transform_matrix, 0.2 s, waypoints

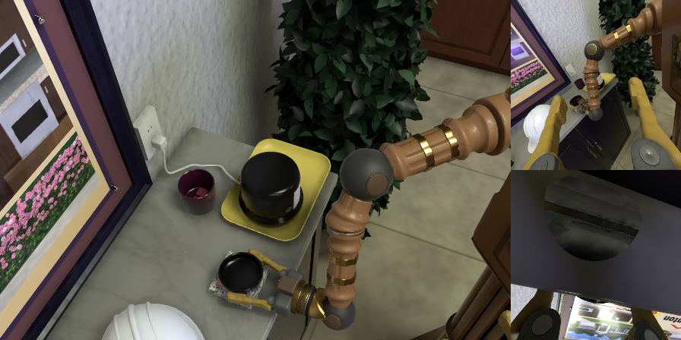R 608 -267 40, 71 -71 -5, 71 71 -2, 92. L 350 71 300, 7 -99 -11, -99 -6 -13, 100. Camera 715 227 1080, -18 -57 -80, -94 35 -4
right matrix: -0.045 0.705 0.707 0.608 0.020 0.709 -0.705 -0.267 -0.999 -0.017 -0.046 0.040; gripper: 0.092
left matrix: -0.122 -0.990 0.073 0.350 -0.117 -0.058 -0.991 0.071 0.986 -0.130 -0.109 0.300; gripper: 0.100

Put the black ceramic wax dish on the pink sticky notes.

right matrix: -0.045 0.705 0.707 0.608 0.022 0.709 -0.705 -0.267 -0.999 -0.016 -0.047 0.040; gripper: 0.100
left matrix: -0.122 -0.990 0.074 0.350 -0.118 -0.059 -0.991 0.071 0.985 -0.130 -0.110 0.300
